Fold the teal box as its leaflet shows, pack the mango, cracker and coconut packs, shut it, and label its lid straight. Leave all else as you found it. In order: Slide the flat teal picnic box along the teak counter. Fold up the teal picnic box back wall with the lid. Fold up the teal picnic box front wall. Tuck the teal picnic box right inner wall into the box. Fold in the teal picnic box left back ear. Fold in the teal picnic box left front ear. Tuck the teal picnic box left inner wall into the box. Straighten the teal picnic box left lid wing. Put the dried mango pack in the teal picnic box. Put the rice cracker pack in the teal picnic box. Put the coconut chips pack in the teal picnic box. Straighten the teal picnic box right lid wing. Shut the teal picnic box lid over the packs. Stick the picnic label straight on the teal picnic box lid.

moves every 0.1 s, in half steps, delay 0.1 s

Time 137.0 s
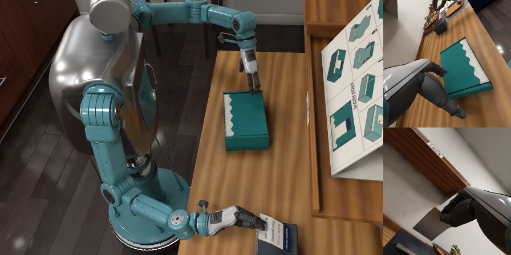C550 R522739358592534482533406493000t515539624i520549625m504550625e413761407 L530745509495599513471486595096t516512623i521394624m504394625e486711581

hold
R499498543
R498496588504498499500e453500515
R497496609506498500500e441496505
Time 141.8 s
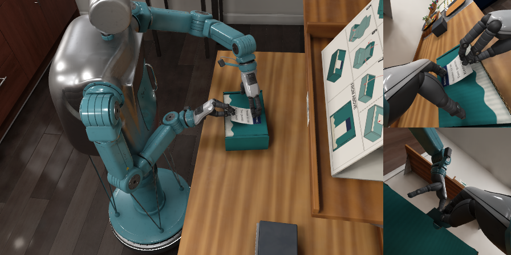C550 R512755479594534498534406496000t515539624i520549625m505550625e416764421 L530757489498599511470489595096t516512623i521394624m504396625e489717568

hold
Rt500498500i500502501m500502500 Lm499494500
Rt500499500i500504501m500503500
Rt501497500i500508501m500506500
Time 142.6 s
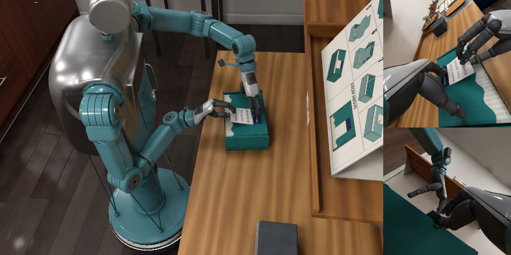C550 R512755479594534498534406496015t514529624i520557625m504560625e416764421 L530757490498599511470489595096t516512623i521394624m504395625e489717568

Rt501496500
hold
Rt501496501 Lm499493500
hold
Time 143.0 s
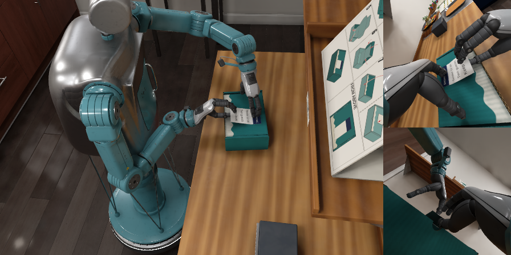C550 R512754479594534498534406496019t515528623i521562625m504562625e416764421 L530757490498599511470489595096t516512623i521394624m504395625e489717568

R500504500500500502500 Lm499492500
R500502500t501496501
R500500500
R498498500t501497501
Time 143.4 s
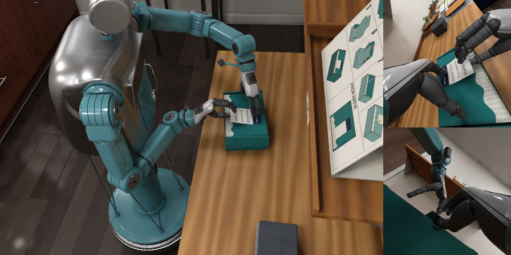C550 R512754479594534497534406496020t515528624i521562625m504562625e416764421 L530757490498599511470489595096t516512623i521394624m504394626e489717568

R494496500
R489494501 Lm498492499
R481494501t501501500
R471494501t501503500
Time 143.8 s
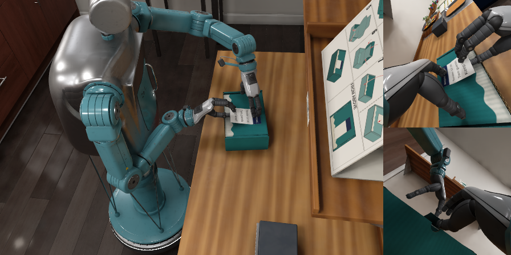C550 R512754479594535497534406496024t515523625i521562625m504562625e415764421 L530757490498599511470489595096t516512623i521394624m504393626e489717568

R462494503t501504500e480498491 Lm498495499
R463496501t500504499 Lm499499500
R477498500t499504499 Lm499501501
Rt499504499 Lm499502501
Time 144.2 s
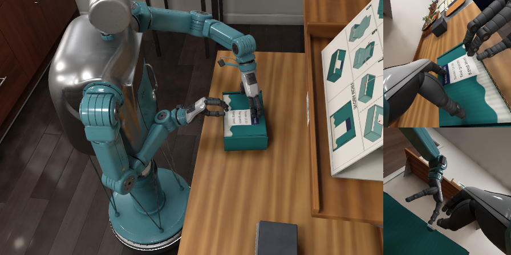C550 R504752479594535498535406496020t516527625i521562625m504562625e411763419 L530757490498599511470489595096t516512623i521394624m503387624e489717568

Rt499503500 Lm499503501
Lm500505502
Lm500505502
Lm500506502
Lm500507502
Lm500508502
Lm500509502
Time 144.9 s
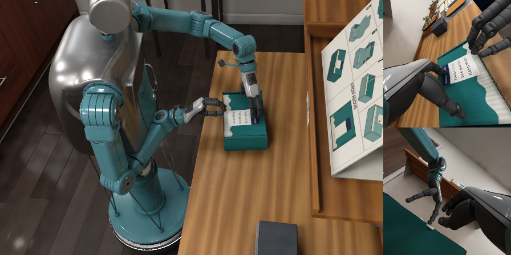C550 R503752479594535498535406496016t515531624i521562625m504562625e410763419 L530757489498599511470489595096t515512623i521394624m504389624e489717567

Lm500510503
R502502500 Lm500510503
Lm500511503
R501498496500498500500t500496500i500505500m500505500 L500508508m500511503
R502494484500490500500t500490500i500510500m500510500 L500496508m500512502
R501492473500486500500t500485500i500515500m500515500 L492486506m500511502
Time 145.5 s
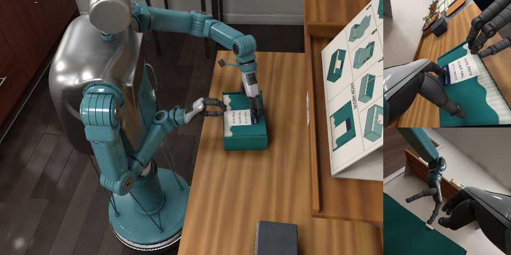C550 R503752478594535499535406496020t515529624i521565625m504565625e410763418 L530756489498599511470489595096t516512623i521394624m504393626e489717567

R500490469500484500500t500482500i500517500m500517500 L472482503
R500490469500484500500t500482500i500518500m500518500 L460488502m500496499e497494518
R500490469500484500500t500481500i500518500m500518500 L462504503m500493499
R502490469500482500500t500482500i500518500m500518500 L475516502m500493499
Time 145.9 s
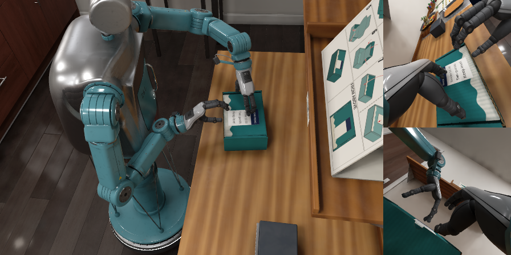C550 R503750472593535510535406501062t515509625i521586626m504586625e410761407 L524754490497599513470486594096t516512623i521394624m504399626e489716569

R501490471500482500500t500482498i500516499m500518500 L487524501
R500490469500484500500i500511499 L496522499
R501490465500484500500
R502492459500484500500 L500508502m501497500
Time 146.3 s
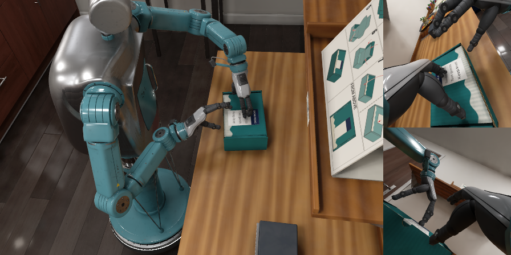C550 R503748466591535522535406505096t515489623i521605624m504605626e411756394 L522757490497599512470488595096t516512623i521394624m503396625e488718571

R502492451500484498500e513450427 L500496502
R501490447500484498500 L491484502m501497500
R500488442500484500500 L469482500
R499490440500484500500 L454490503
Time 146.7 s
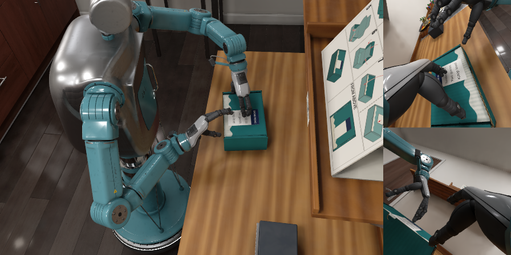C550 R503745456588534533533406509096t515488623i521604625m504606625e414746378 L520755490496599513470487594096t516512623i521394624m504393625e488717571

R499490438500484500500 L458504504m500501500
R501490438500484500500 L471514501
R501490438500484500500 L487524501
R499490438500484500500 L496522501
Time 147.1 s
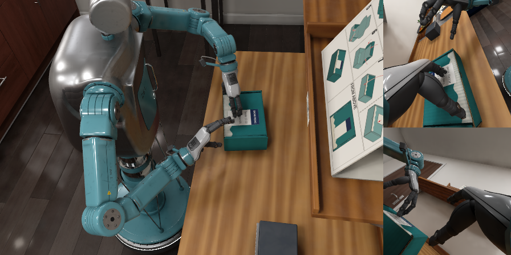C550 R503743443583535544532406514096t515488623i521604625m504606625e415729364 L512756491496599513470486594096t516512623i521394624m504394625e486718574

R499490438502484500500 L500514500
R501492449502486500500 L500506502m500499500
R503496472500492500500 L501492502
L502476509
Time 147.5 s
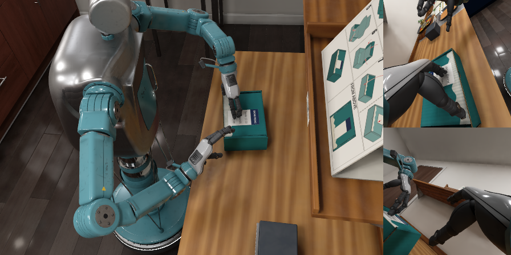C550 R503741431577535553530406517096t515488623i521604625m504606625e416714357 L512757491497599512470487595096t516512623i521394624m504394625e485719575

L504460526501500502500
L506454547
L510454567
L511454579
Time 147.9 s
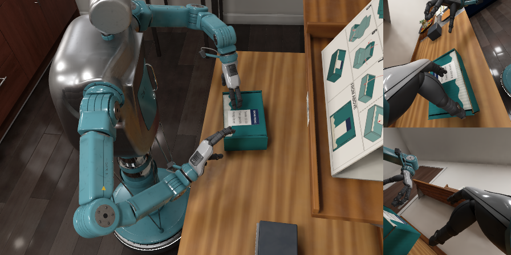C550 R503741431577535553530406517096t515488623i521604625m504606625e416713356 L513750496496599513470486594096t516512623i521394624m504393625e485716578

L512454584
L512452584
L512452584
L511460571
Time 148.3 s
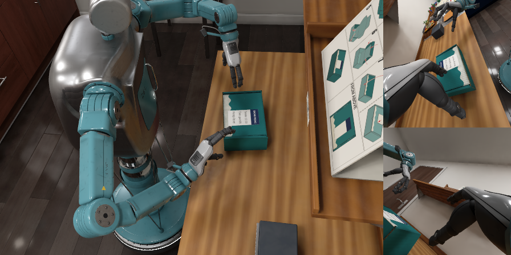C550 R503741431577535553530406517096t515488623i521604625m504606625e416713356 L515738516496599513470486594096t516512623i521394624m504393625e480710591

L505478538
hold
hold
hold
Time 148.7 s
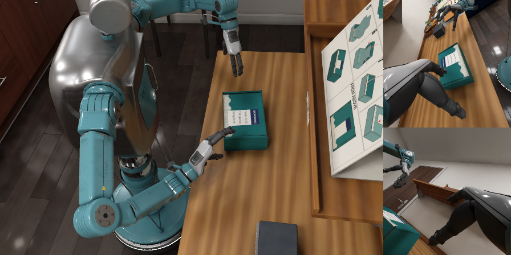C550 R503741431577535553530406517096t515488623i521604625m504606625e416713356 L516734523496599513470486594096t516512623i521394624m504393625e477706597

hold
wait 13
L502500500
hold
hold
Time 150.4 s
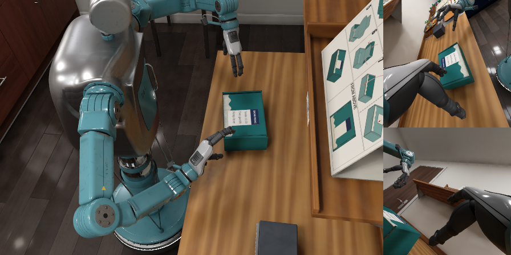C550 R503741431577535553530406517096t515488623i521604625m504606625e416713356 L516734523496599513470486594096t516512623i521394624m504393625e477707596

hold
hold
hold
hold
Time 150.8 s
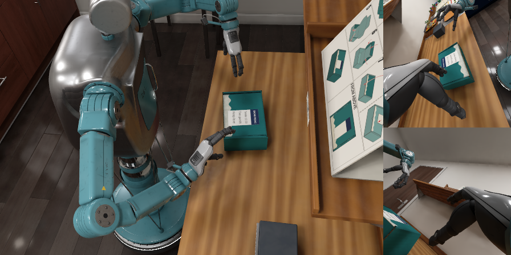C550 R503741431577535553530406517096t515488623i521604625m504606625e416713356 L516734523496599513470486594096t516512623i521394624m504393625e477707596

hold
hold
hold
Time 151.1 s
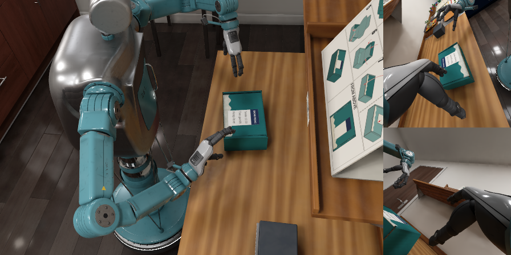C550 R503741431577535553530406517096t515488623i521604625m504606625e416713356 L516734523496599513470486594096t516512623i521394624m504393625e477707596

hold
hold
hold
hold
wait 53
done
